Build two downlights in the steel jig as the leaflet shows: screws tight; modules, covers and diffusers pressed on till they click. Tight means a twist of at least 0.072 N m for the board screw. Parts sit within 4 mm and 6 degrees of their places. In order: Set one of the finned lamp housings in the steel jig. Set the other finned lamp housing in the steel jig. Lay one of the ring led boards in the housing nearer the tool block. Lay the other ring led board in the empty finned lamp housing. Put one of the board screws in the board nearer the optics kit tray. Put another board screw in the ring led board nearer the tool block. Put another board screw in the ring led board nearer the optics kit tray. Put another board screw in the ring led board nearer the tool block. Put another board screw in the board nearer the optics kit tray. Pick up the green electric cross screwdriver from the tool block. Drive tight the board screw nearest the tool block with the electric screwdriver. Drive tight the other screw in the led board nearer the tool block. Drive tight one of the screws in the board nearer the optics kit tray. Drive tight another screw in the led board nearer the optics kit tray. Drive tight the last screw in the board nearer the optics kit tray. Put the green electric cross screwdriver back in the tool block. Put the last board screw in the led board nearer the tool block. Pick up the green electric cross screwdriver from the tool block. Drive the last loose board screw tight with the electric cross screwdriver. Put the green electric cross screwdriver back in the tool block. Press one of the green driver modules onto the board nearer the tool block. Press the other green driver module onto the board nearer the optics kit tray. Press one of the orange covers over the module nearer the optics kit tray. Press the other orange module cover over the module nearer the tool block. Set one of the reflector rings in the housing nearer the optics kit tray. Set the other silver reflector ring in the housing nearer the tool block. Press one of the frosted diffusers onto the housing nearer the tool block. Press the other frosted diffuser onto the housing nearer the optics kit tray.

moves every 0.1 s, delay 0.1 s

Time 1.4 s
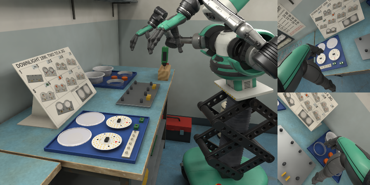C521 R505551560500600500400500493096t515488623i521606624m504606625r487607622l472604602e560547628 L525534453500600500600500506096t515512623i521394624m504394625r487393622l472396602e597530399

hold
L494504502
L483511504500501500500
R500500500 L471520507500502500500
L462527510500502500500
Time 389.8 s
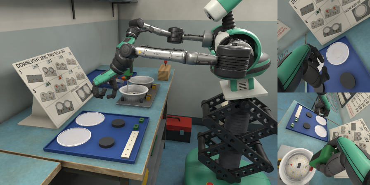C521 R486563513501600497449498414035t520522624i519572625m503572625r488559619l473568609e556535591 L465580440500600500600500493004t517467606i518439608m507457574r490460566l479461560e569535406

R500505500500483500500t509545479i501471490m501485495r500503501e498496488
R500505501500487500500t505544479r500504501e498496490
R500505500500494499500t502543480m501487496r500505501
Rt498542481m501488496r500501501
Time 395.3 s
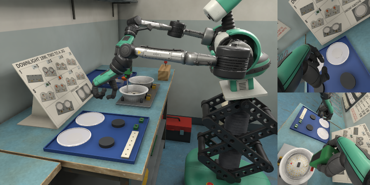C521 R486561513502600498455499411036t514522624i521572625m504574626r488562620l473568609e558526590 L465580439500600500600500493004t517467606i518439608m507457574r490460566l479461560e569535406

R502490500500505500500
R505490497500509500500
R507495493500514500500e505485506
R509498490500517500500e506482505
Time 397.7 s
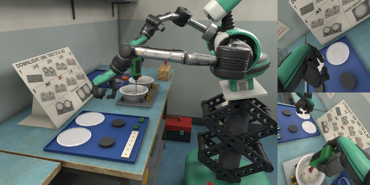C521 R497561503501600496411499455036t515522624i521572625m504573626r488562620l473568609e564507588 L465580439500600500600500493004t517467606i518439608m507457574r490460566l479461560e569535406

R500501500
hold
R501500500
hold
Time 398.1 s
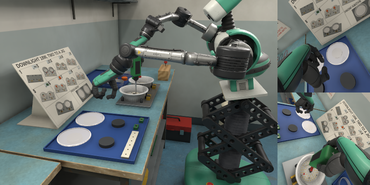C521 R497562503501600496411499455036t515522624i521572625m504573626r488562620l473568609e564507588 L465580439500600500600500493004t517467606i518439608m507457574r490460566l479461560e569535406

hold
hold
R500500500
R500503500
R500505500
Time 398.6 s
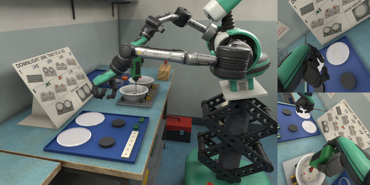C521 R497562503501600496411499455036t515522624i521572625m504573626r488562620l473568609e564507588 L465580439500600500600500493004t517467606i518439608m507457574r490460566l479461560e569535406

R501506500
R501508500
hold
R500509500
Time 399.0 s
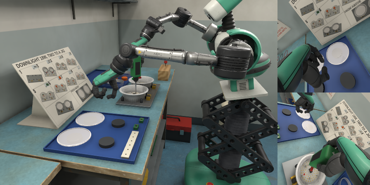C521 R497563503500600496411498455036t515522624i521572625m504573625r488562620l473568609e564508589 L465580440500600500600500493004t517467606i518439608m507457574r490460566l479461560e569535406

hold
hold
Rt506544480r500499500
R501509500
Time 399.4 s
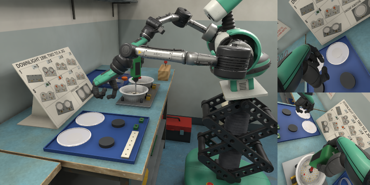C521 R497563503500600496411498455036t515522624i521572625m504573625r488562620l473568609e563508588 L466580440500600500600500493004t517467606i518439608m507457574r490460566l479461560e569535406

hold
hold
Rr500501500
hold
